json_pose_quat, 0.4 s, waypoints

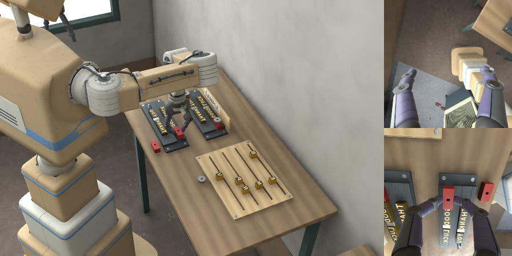R 375 -241 44, 0 0 -100, -87 49 0, 17, tips 0 -17 146, 0 17 146. L 347 299 276, 0 0 -100, 0 -100 0, 126, tips 0 75 146, 0 -74 147. Base. Camera -629 -1043 1239, 59 44 -68, 59 -81 0
{"right": {"position": [0.375, -0.241, 0.044], "rotation": [0.000, 0.505, -0.863, 0.003], "gripper": 0.017, "thumb": [0.000, -0.017, 0.146], "index": [0.000, 0.017, 0.146]}, "left": {"position": [0.347, 0.299, 0.276], "rotation": [0.000, 1.000, 0.000, -0.001], "gripper": 0.126, "thumb": [0.000, 0.075, 0.146], "index": [0.000, -0.074, 0.147]}, "base": [0.000, 0.000, 0.000]}

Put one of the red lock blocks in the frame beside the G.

{"right": {"position": [0.375, -0.242, 0.033], "rotation": [0.000, 0.504, -0.864, 0.002], "gripper": 0.002, "thumb": [0.000, -0.007, 0.142], "index": [0.000, 0.003, 0.141]}, "left": {"rotation": [0.001, 1.000, 0.000, -0.001]}}
